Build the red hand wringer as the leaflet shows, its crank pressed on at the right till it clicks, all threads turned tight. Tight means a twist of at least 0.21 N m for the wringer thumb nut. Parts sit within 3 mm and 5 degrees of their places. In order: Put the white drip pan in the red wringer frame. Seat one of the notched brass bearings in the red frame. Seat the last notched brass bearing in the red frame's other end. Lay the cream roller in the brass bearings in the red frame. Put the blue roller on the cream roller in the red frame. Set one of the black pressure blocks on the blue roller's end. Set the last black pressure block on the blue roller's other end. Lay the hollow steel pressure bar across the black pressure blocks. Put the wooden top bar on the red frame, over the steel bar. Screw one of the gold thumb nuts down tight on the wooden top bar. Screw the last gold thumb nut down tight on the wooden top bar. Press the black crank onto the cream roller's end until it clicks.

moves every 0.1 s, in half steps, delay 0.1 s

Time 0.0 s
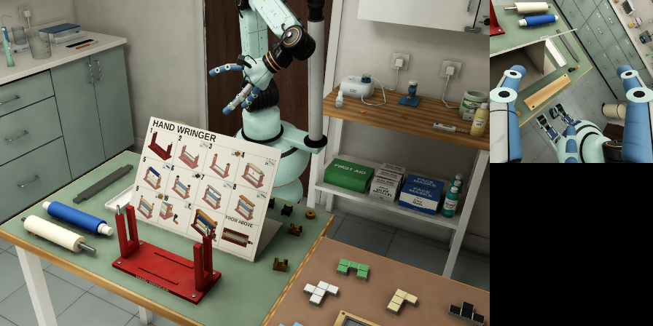C529 R499620565425566511502486599142t500418647i571541647m429541647e514560636

hold
R500494500
R500482500e500484500
R500468500e502466500
R499456498e502456500
R499446498e501456502
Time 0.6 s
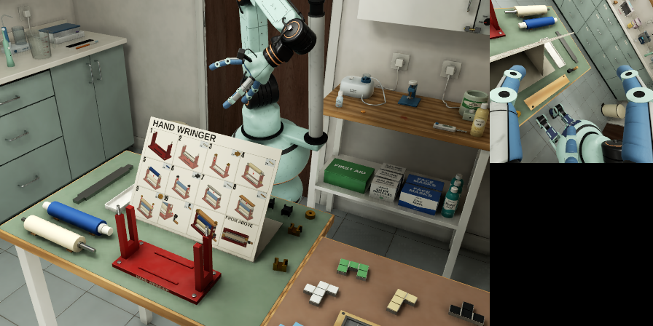C529 R499615565425566511502486599142t500418647i571541647m429541647e514557637

R500448500e501456502
R500456500e502456500
R498460500e502456500
R498464500e502456500
R500464500e502454499
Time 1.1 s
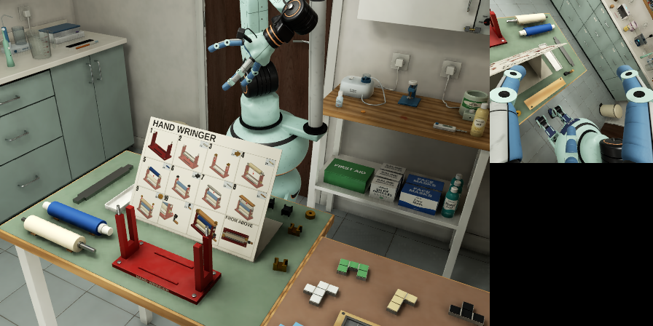C529 R499601565425566511502486599142t500418647i571541647m429541647e514544637

R502466500e504452499
R500480500e505456497
R500494500
hold
R503502505
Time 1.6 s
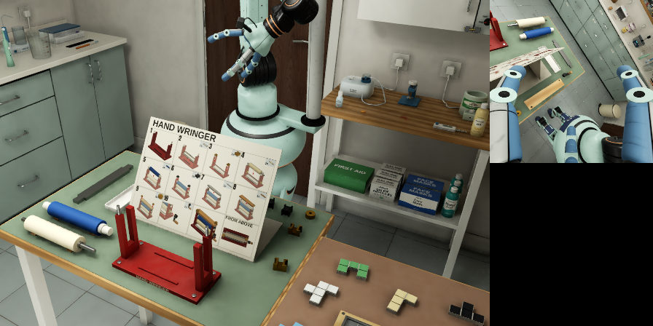C529 R498596564425566511502486599142t500418647i571541647m429541647e515533636

hold
hold
B502500501
B510499506
B524498514
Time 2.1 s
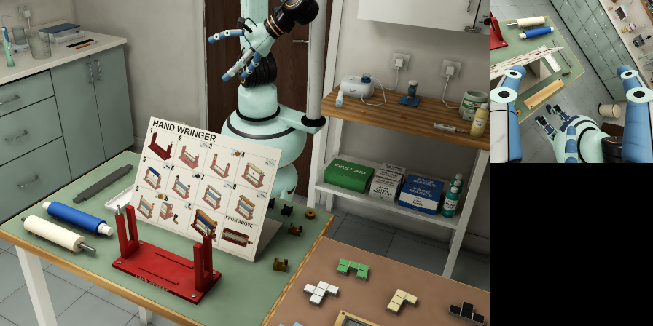C529 R499596565425566511502486599142t500418647i571541647m429541647e515534636

B539496522
B550496528
B555496530
B552496529
B543496525
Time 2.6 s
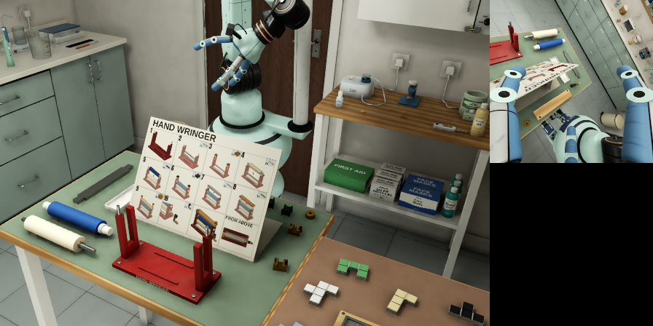C529 R490596544425566504492486599142t500418647i571541647m429541647e502534620

B531497518
B515499509
hold
hold
hold
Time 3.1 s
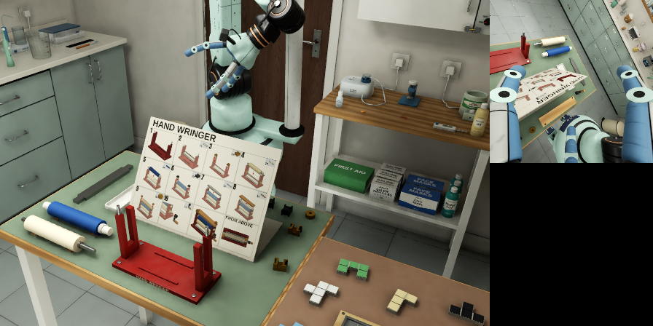C529 R488596535425566501488486598142t500418647i571541647m429541647e494534608

hold
hold
hold
hold
hold
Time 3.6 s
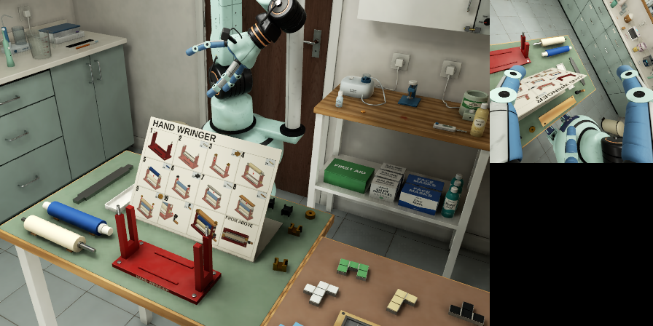C529 R488596535425566500488486598142t500418647i571541647m429541647e494534608

hold
R489498501495502495500t500502500i498499500m502499500
R478498507486506490500t500512500i490494500m510494500
R455500514475512483500i490494500m510494500
R435502519467518477500t500510499i491495499m509495499
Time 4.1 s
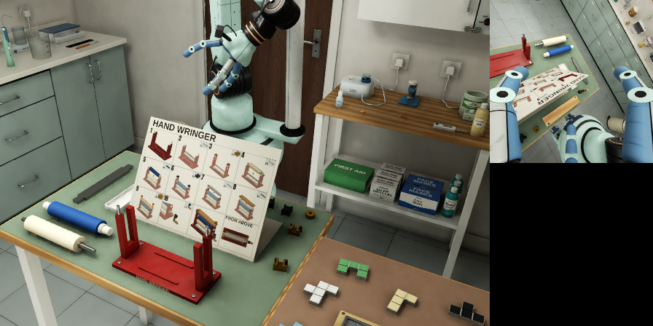C529 R485596536428569498491493599133t500425647i565537647m435537647e493534611

R427504519463524476500t500507499i491495499m509495499
R429506519461530476500t500506500i490495500m510495500
R432510518459534475500t500506500i489494500m511494500
R432510516461536476500t500506500i495497500m505497500
R430512517461540476500t500507500i496497500m504497500
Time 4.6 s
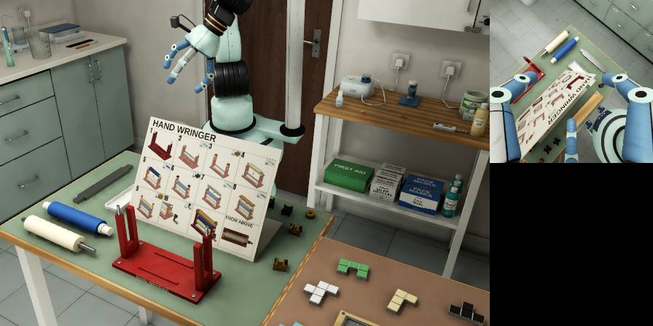C529 R465599541444582487521529594103t500437646i550529647m450529647e490534632

R432512516462542478500t500508500
R434514514462546478500t500505501i487493500m513493500
R439516513465548477500t500501500i499499500m501499500
R441518514467550477500t500502500i496498500m504498500
R441518514468552480500t500501500i505503500m495503500
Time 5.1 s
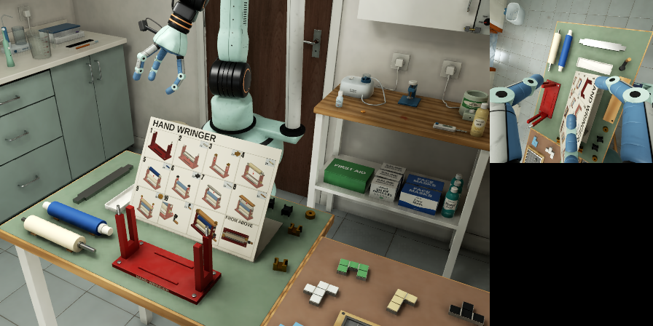C529 R448603544456587479564547561087t500444647i543525647m457525647e502536639

R442518516468554480500t500501500
R447520515470554480500
R449522516470556478500
R451524514472556479500
R453524515474558481500
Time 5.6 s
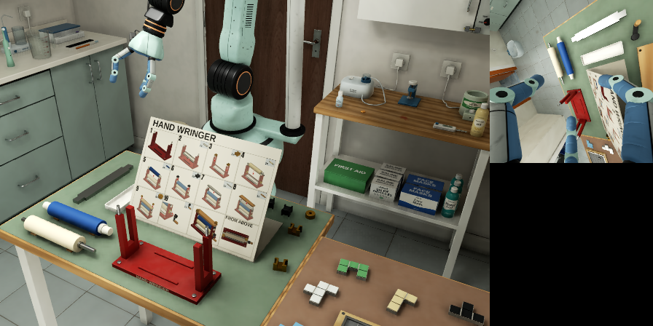C529 R433608548462589474591540505092t500446647i547527647m453527647e510535632

R457524516476558482500
R459528516476560482500
R459530514476560482500
R461530515476560482500
R463530515478560482500
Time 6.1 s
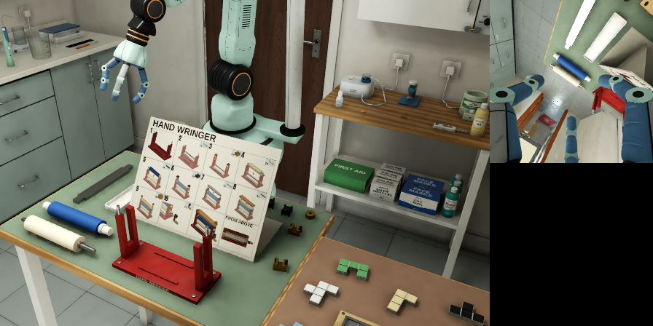C529 R421616552464589473583517447092t500446647i547527647m453527647e508534623

R467532516478560482500
R469534515478562482500
R471534515480562483500
R473538516480562483500
R474540514480562483500
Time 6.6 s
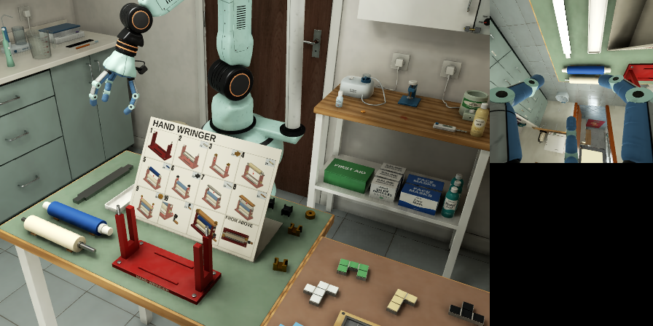C529 R412625557465590475540490409092t500446647i547527647m453527647e501533616

R476540515482562483500
R481542512482562483500
R484544513482562483500
R487546511484562483500
R489546510484562483500
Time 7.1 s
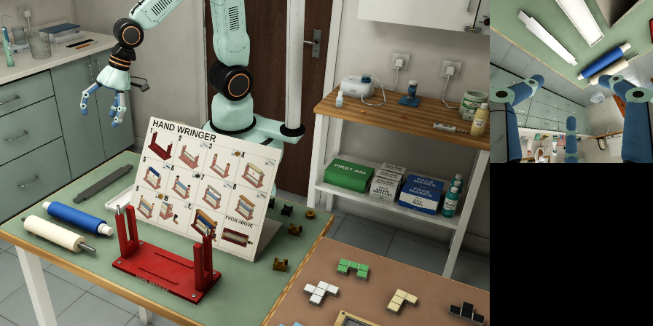C529 R406637560467592479479471407092t500446647i547527647m453527647e493534610

R494548507484562483500
R497550505486560482500
R499552504488560483500
R501554502488562483500
R507558498488564483500
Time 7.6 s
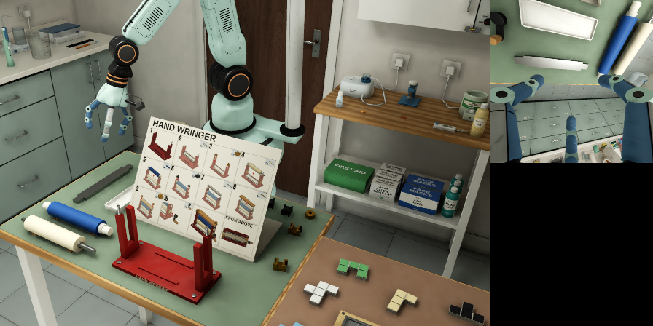C529 R405651562471595484427468439092t500446647i547527647m453527647e483536604

R512558495490562481500
R516558494492560482500
R519562490492562482500
R524564485495560480500
R530564481497558479500
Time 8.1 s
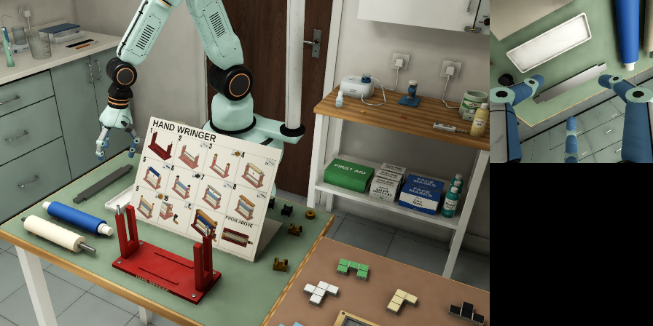C529 R409668560481598491402481493092t500446647i547527647m453527647e471540596

R534564478499556479500
R539562475501554482500
R535550476502542484500
R528538480503530486500
R520526486504520491500
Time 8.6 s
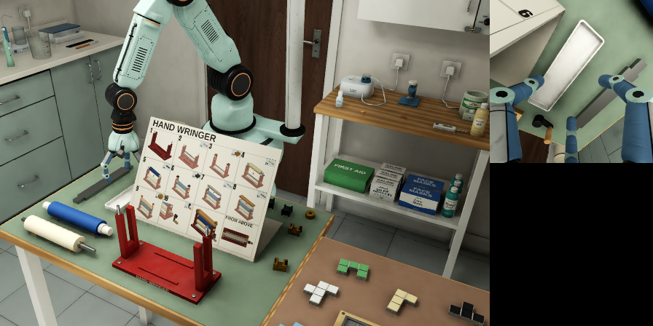C529 R419684554496600497408497539092t500446647i547527647m453527647e461548585

R513518491503512495500
R508510494503506497500
R503506497
R500502498500502498500
R500500500
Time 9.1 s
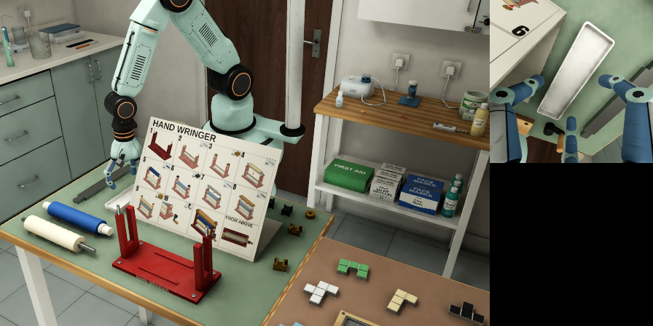C529 R422687552500600500412500547092t500446647i547527647m453527647e458551580

hold
hold
R498510500
R496520499500500502500
R494530500
R498534501
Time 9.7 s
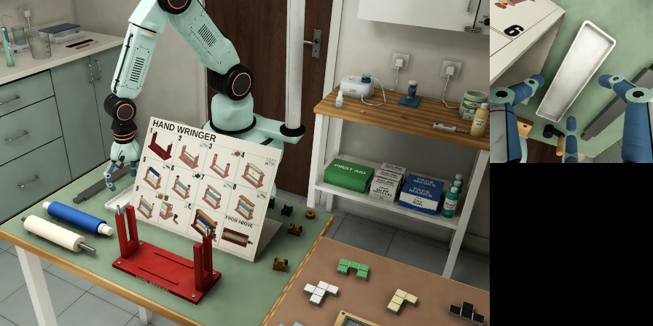C529 R421690552500600500412500547092t500446647i547527647m453527647e457553579

R498528500
R500518500
R500508500
hold
hold
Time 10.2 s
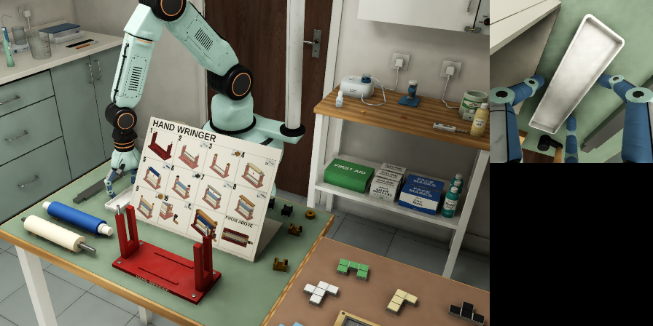C529 R421696552500600500412500547092t500446647i547527647m453527647e453556576

Rt500512500i490494500m510494500
hold
Rt500512500i490494500m510494500
Rt500501499i498499499m502499499
Rt500504499i495496499m505496499
Rt500508498i491493498m509493498
R500494500
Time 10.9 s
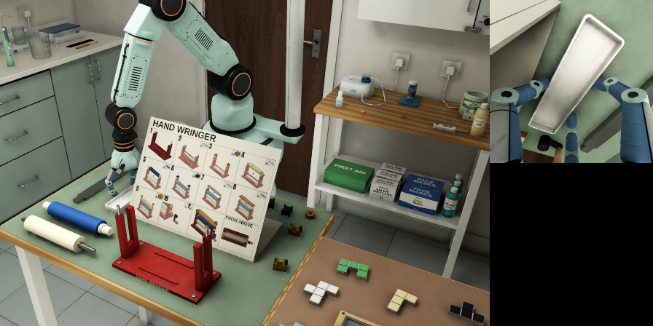C529 R421696552500600500412500547075t500454647i539523646m461523646e453556576

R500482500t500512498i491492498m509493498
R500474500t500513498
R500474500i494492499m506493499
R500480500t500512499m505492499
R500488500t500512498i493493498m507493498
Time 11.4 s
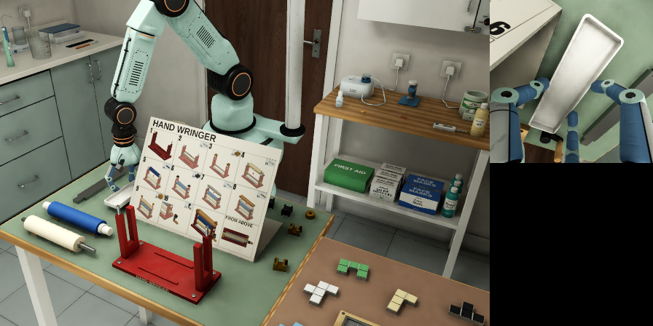C529 R421691552499600500412500547065t500456646i532521646m468521646e456554579

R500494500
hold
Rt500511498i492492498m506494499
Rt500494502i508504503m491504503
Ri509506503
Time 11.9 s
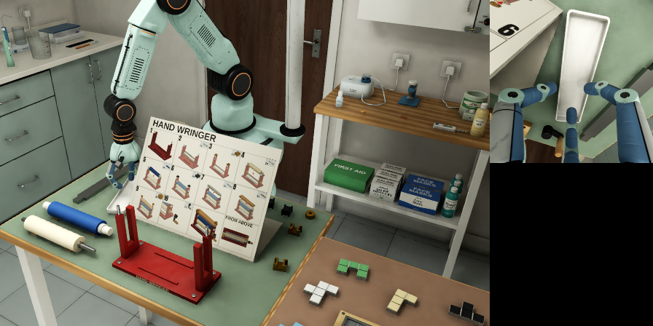C529 R421689552500600500412500547044t500467644i525514644m475515644e457553579

Rt500493502m491505502
hold
Rt500498500i502501500m498501500
R501490504498496501500t500487500i512507500m488507500
R501478511498492501500t500486500i513507500m487508500
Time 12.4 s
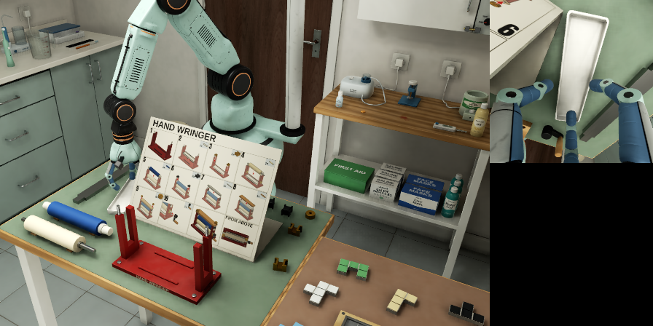C529 R421689552500600500412500547063t500460647i534520647m466520647e457553579

R494464517497484503500
R483454520495474503500
R473466510498470501500t500498500
R465490491500472500500
R475516475502476499500
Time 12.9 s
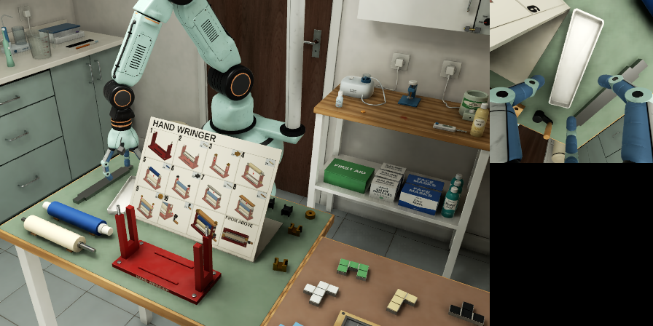C529 R418681556498600496405499530092t500446647i547527647m453527647e461547586

R493534469504480499500
R508534477504486499500
R512526484502492499500
R508516492502496499500
R505510495
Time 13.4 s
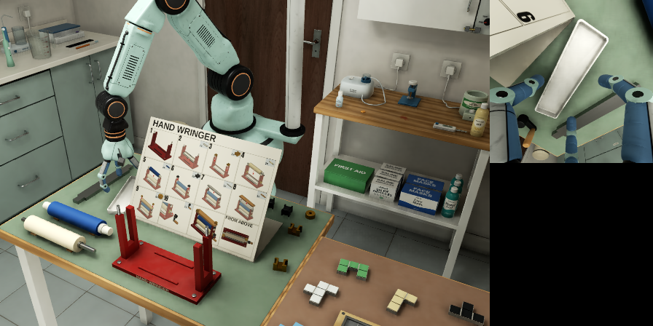C529 R416687550499600499401500514092t500446647i547527647m453527647e455553580

R502506499
hold
hold
R500508500
R500516500
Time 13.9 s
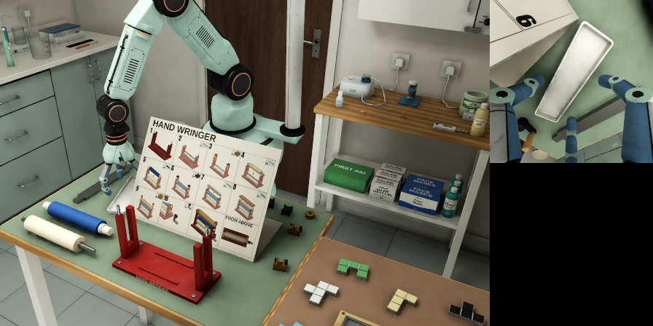C529 R417689549500600500401500513092t500446647i547527647m453527647e455554579

R500524500
R500528500
R498524500
R500518500
R500508500
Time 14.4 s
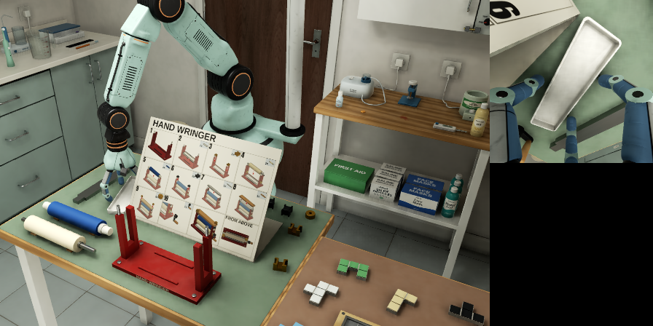C529 R416695549500600500401500514092t500446647i547527647m453527647e452558576

hold
hold
Rt500512500i490494500m510494500
hold
Rt500511500i490494500m510494500
Rt500501499i498499499m502499499
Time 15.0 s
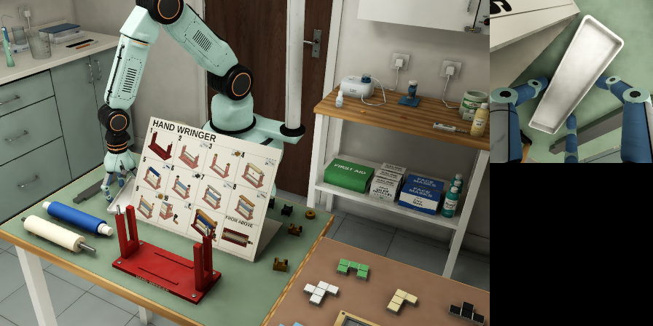C529 R416696549500600500401500514078t500454647i541523647m459524647e451558575

Rt500504499i495496499m505496499
Rt500509498i491493498m509493498
R500494500
R500482500t500513498i490492498m509493498
R500474500i493492498m506493499
R500474500t500512498
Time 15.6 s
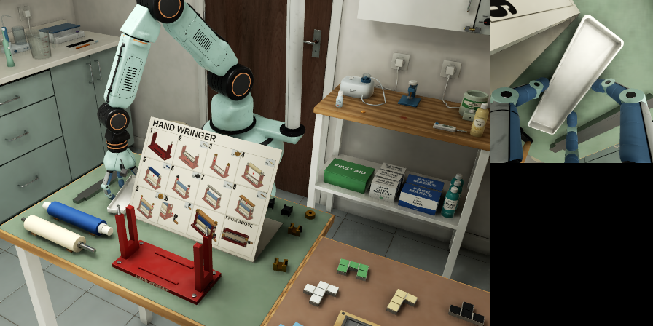C529 R416694549500600500401500514069t500454646i535522646m465522646e452557576

R500480502m505492499
R500488500i495491499
R500494500
hold
Ri495491498m504491498
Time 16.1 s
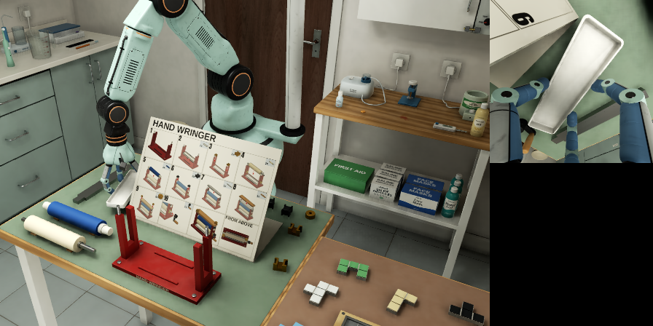C529 R416690550500600500401500514069t500454647i535521646m465522646e454554578

hold
hold
R491490496500494502500i497491498m503492499
R480480489499488506500
R466462479497478512500
R457446466498466518500
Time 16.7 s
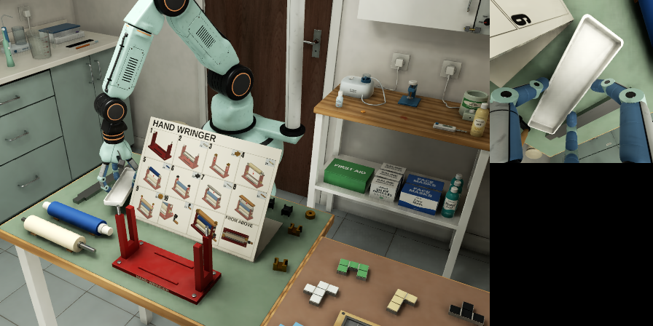C529 R413686548497600499400497507069t500454646i535521646m465521646e455554579

R460432453499458522500i491494498m509494498
R475424444498456524500
R500422436496456524500
R521426433495458521500
R537436429493460519500i495493499m505492499
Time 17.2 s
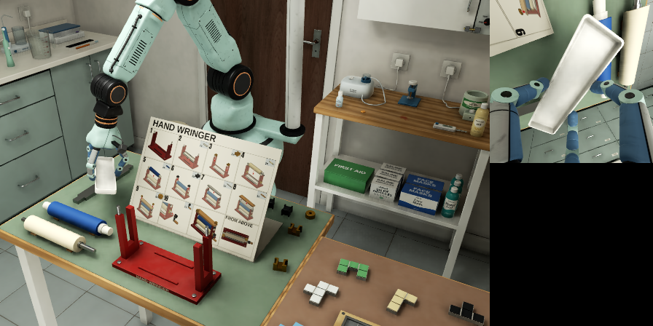C529 R407667533477597491408476469066t500454646i532522646m467522646e465547582

R547446427493464513500
R554452423494468507500
R557456422495470505500i496492498
R557460422498472501500
R557462420500474500500
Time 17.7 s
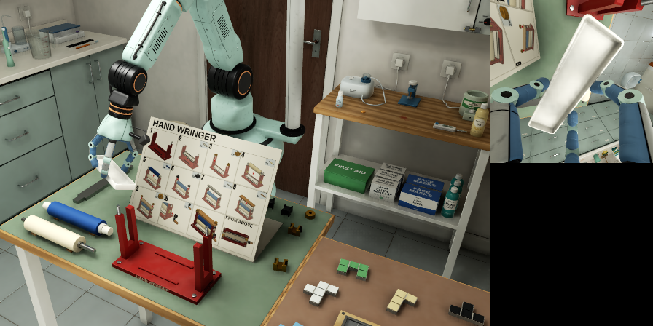C529 R421652512473594478425465443066t500454646i532521646m467521646e476543584

R556464417500474498500
R558466418502476499500i496492499m504491498
R558468418505478497500
R560470418505478497500
R562476419507480496500
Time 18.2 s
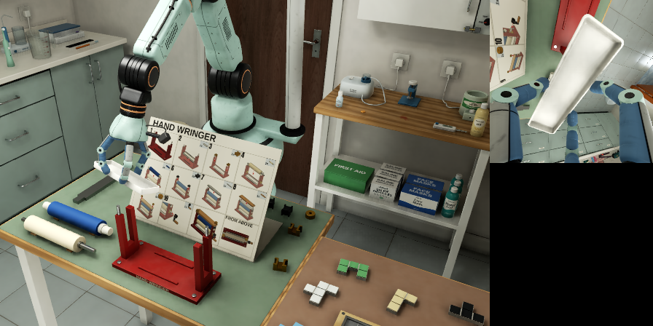C529 R437643489480595476440468427066t500454646i532521646m467521646e479545578

R566482418512482495500i494494498m506494498
R568496420515484491500
R567512424517486488500
R557536438520488486500
R545556452520492485500
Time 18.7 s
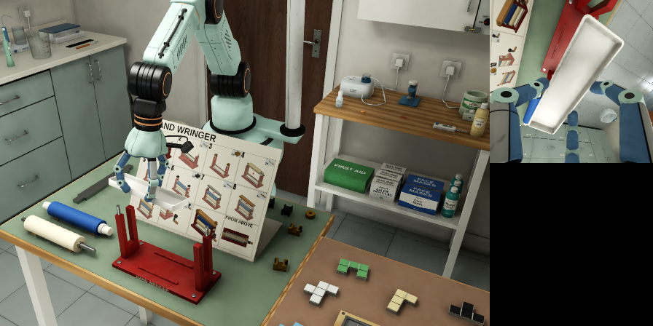C529 R456642468490599487451484415066t500454646i531522646m468522646e481556560

R528560472518496486500
R512554486513498489500
R505540495508500492500
R500528498505500495500
R500516500
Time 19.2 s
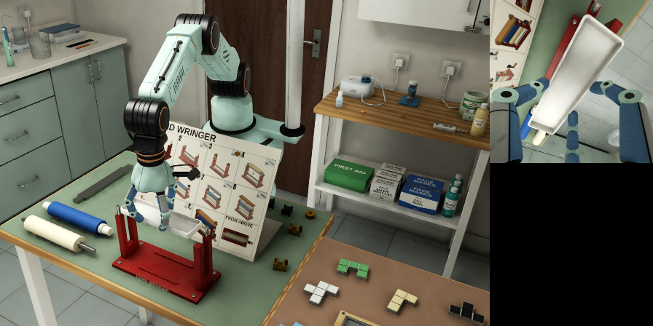C529 R462655463501600501452501412065t500454646i531522646m468522646e480572545

R500510500
R500504500500500500500
hold
hold
R500516500
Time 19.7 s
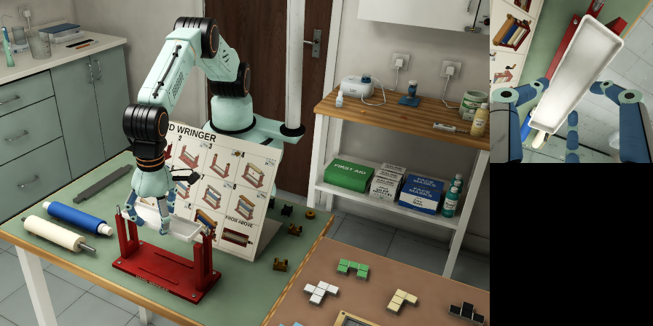C529 R462658463501600502452502412065t500454646i531522646m468522646e479574544

R500534502
R501550502500498502500
R502560500
R502566500
R500564500
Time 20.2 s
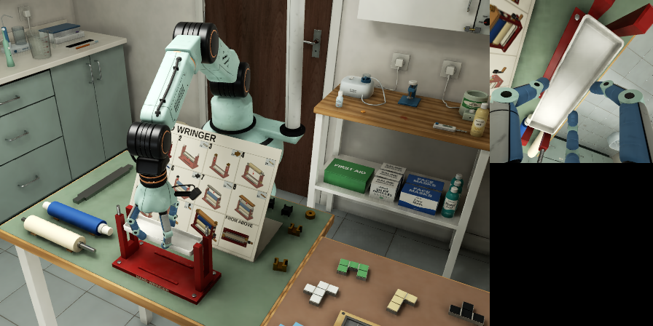C529 R462670463500600502453501412065t500454646i531522645m468522646e479576542

R500566500
R500566500
R500562500
R500556502
R500542500
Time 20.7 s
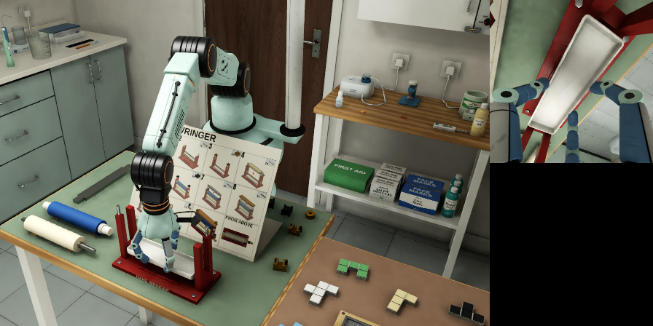C529 R462687463500600502453502412065t500454646i531522645m468522646e478584538

R500528500
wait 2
R500500500
hold
Rt500509499i496495499m504495499
Rt500503500i499498500m501498500
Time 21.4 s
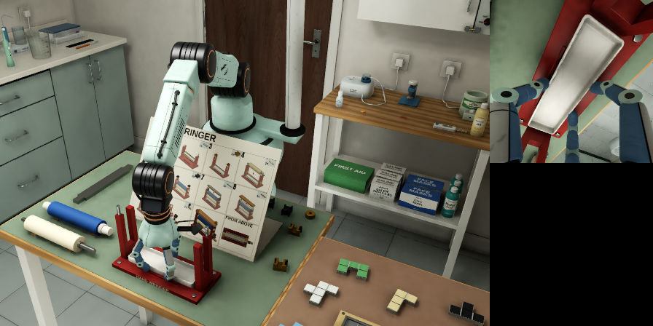C529 R462693463500600501453501412066t500454647i531522646m468522646e478588536

Rt500499500i501501500m499501500
Rt500497500i503502500m497502500
Rt500495500i505502500m495502500
Rt500492500i513505501m488504501
Rt500495500i513504501m490503501
Rt500500499
R500498500t500503500i505501500
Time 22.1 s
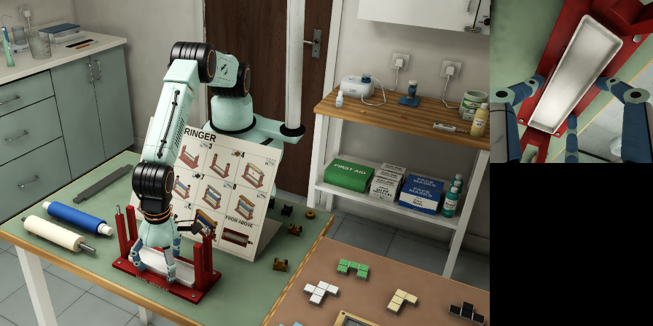C529 R462692463500600501453501412087t500446647i543526647m457526647e478587536

R500484500t500502500i500499500m499500500
R500468500t500494500i505502500m494503500
R500458500498500500500t500482500i515508500m483509500
R500450500492500498500t500482500i516509500m482510500
R503432497484502498500t500486500
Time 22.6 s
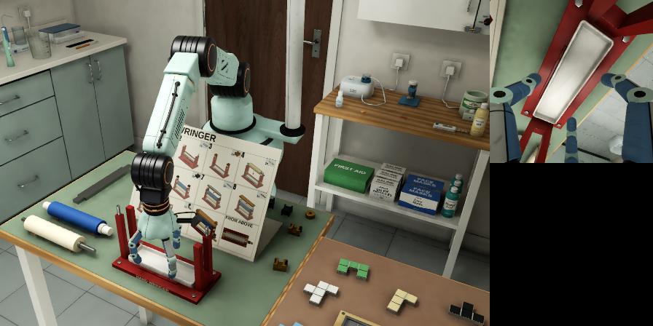C529 R462685463501600500453500412109t500437647i554531647m446531647e478584538

R508416492475504500500t500494500
R522408485471504501500
R538406479471502501500
R560422476476492506500
R581440475478480513500
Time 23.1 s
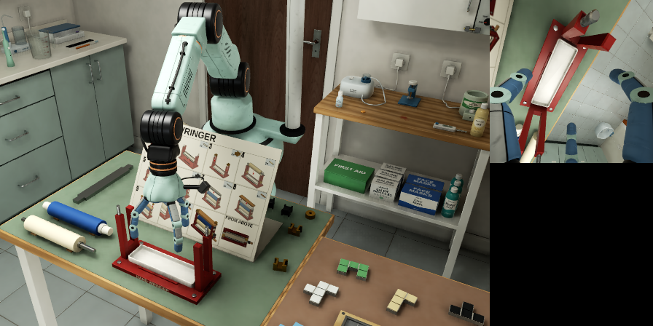C529 R468662459500597476452479415128t500428647i562535647m438536647e481566550

R597460477482468516500
R603478483485458519500
R606494488489454520500
R608506490496456517500
R603526493501468511500
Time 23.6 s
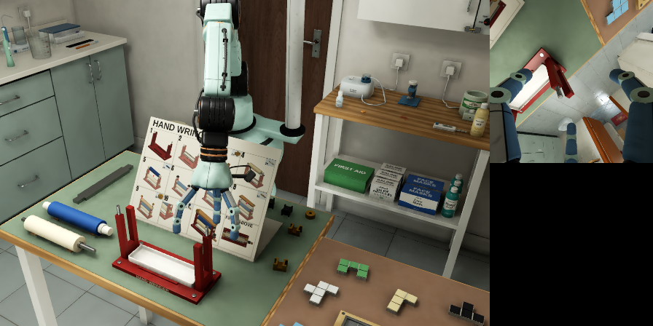C529 R495654453495592461488461409128t500428647i562536647m438536647e494558555

R598542496507482506500
R591556500511498499500
R583568505516508496500
R571572505518516494500
R562572507518520492500
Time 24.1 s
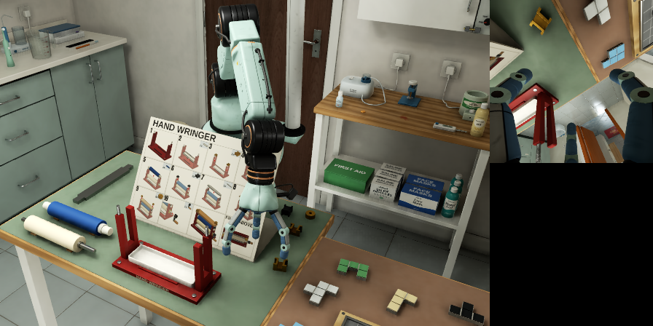C529 R520669454496595470496470405128t500428647i562536647m438536647e506566548

R550562506516520494500
R534548504511516497500
R522534503507510496500
R514522503505506497500
R508512502504504499500
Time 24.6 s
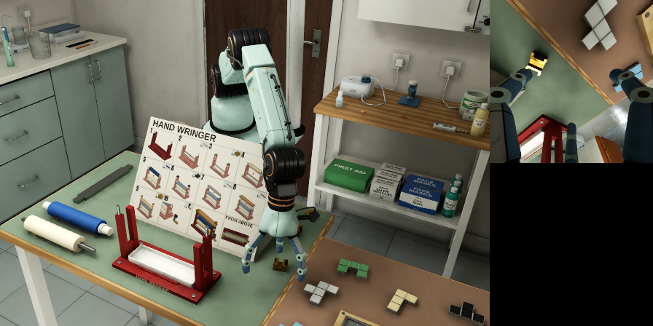C529 R531683455497598483481482404128t500428647i562536647m438536647e513579540

R504508501504502499500
hold
hold
R500500500
hold
R500502498
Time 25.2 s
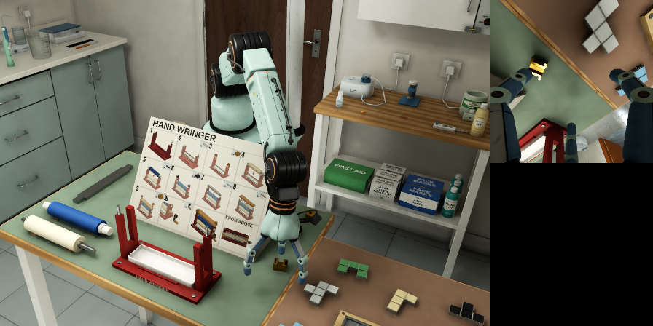C529 R532684456497599485479485403128t500428647i562536647m438536647e514581538

R499510498498502500500
R499520498
R499528496
R500530494
R499526496498500500500
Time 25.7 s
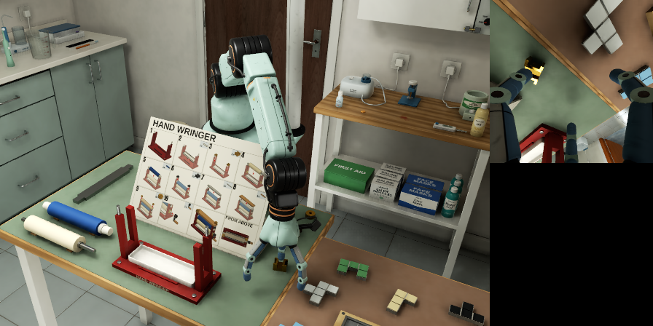C529 R532689455497599484478484404128t500428647i562536647m438536647e514583537

R500516498
R500510500t500501500
R500502500
R500494500
R500484500
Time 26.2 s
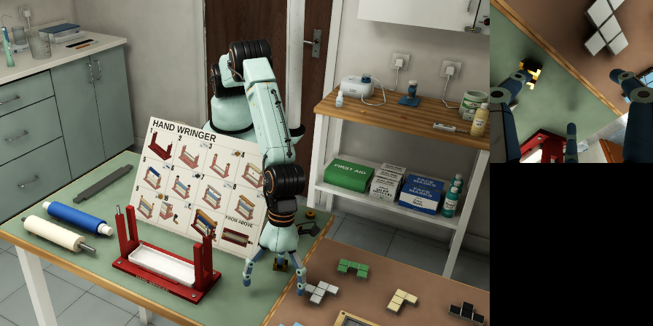C529 R531692454497599484478484404127t500428647i562536647m438536647e514586536

R500474500
R500472500
R500476500
R500482500
R500488500
